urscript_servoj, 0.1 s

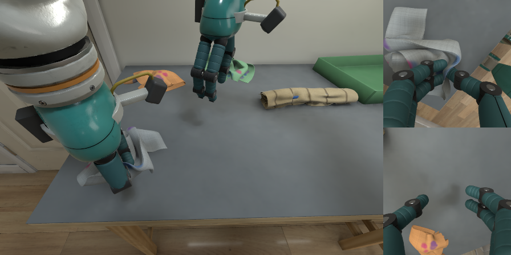R joints 81 34 -72 86 81 -86 -82, 474 -47 104, 0 1 -100, -87 50 0, 54, tips 0 -37 146, 12 35 147, -12 35 147. L joints 89 47 -99 127 -110 70 -48, 314 104 55, 7 3 -100, -87 -49 -8, 0, tips 0 6 142, 12 -8 145, -12 -7 144. Torso joints 486. Base. Head 0 45. Camera 189 0 265, 71 0 -71, 0 -100 0
servoj([1.4214, 0.5961, -1.2487, 1.5050, 1.4082, -1.5030, -1.4337]) # right
rq_move(145) # right
set_thumb([0.000, -0.037, 0.146]) # right
set_index([0.012, 0.035, 0.147]) # right
set_middle([-0.012, 0.035, 0.147]) # right
servoj([1.5612, 0.8148, -1.7345, 2.2090, -1.9230, 1.2140, -0.8347]) # left
rq_move(255) # left
set_thumb([0.000, 0.006, 0.142]) # left
set_index([0.012, -0.008, 0.145]) # left
set_middle([-0.012, -0.007, 0.144]) # left
set_torso([0.486])
set_base([0.000, 0.000, 0.0000])
set_head([-0.0018, 0.7854])

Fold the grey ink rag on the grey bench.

servoj([1.4188, 0.5676, -1.2450, 1.5149, 1.3942, -1.5119, -1.2501]) # right
rq_move(146) # right
set_index([0.012, 0.034, 0.147]) # right
servoj([1.5857, 0.8513, -1.7583, 2.2279, -1.9074, 1.1822, -0.9473]) # left
set_thumb([0.000, -0.007, 0.135]) # left
set_index([0.012, 0.003, 0.140]) # left
set_middle([-0.012, 0.003, 0.140]) # left
set_base([0.000, 0.000, -0.0001])
set_head([-0.0048, 0.7836])
